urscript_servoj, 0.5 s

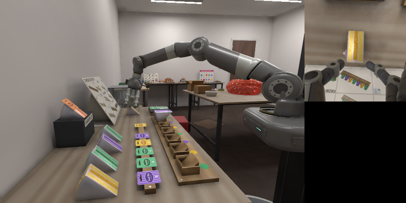R joints 33 57 18 48 -28 77 -152, 791 -294 865, 24 8 -97, -31 95 0, 52, tips 0 -38 176, 30 123 159, 0 37 178, -30 122 159. Torso joints 619. Base. Camera 453 682 1071, 18 -96 -19, -98 -18 -1
servoj([0.5743, 0.9933, 0.3174, 0.8368, -0.4808, 1.3438, -2.6492])
rq_move(168)
set_thumb([0.000, -0.038, 0.176])
set_index([0.030, 0.123, 0.159])
set_middle([0.000, 0.037, 0.178])
set_ring([-0.030, 0.122, 0.159])
set_torso([0.619])
set_base([0.000, 0.000, 0.0000])

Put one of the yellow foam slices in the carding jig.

servoj([0.5805, 1.0139, 0.3226, 0.8640, -0.4685, 1.2875, -2.6375])
rq_move(167)
set_thumb([0.000, -0.039, 0.176])
set_index([0.030, 0.125, 0.157])
set_ring([-0.030, 0.125, 0.157])
set_base([0.000, 0.000, 0.0001])
